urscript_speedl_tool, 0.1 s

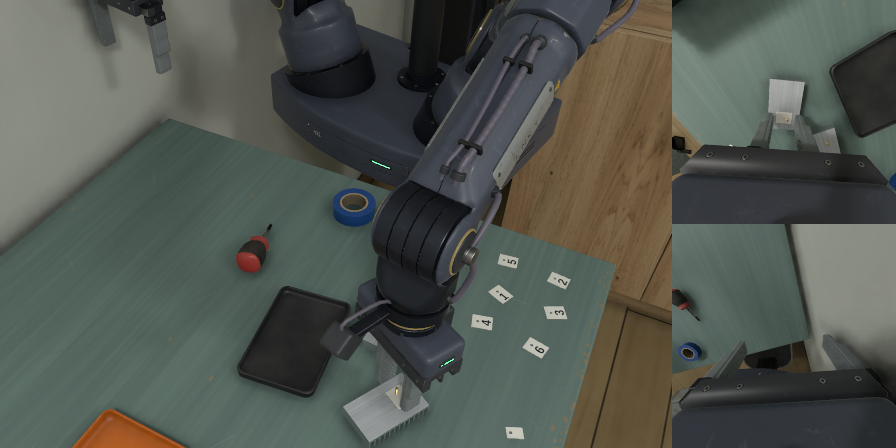R -282 463 843, 0 100 0, -78 0 63, 110. L 66 614 398, -3 100 -1, -55 -1 83, 30. Camera 656, 0 69 73, 100 0 0

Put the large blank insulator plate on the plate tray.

speedl(in_tool([0.000, 0.000, 0.000, 0.00, 0.00, 0.00]), a=5) # right
rq_move(0) # right
speedl(in_tool([-0.001, 0.005, 0.037, -0.02, 0.01, 0.04]), a=5) # left
rq_move(185) # left
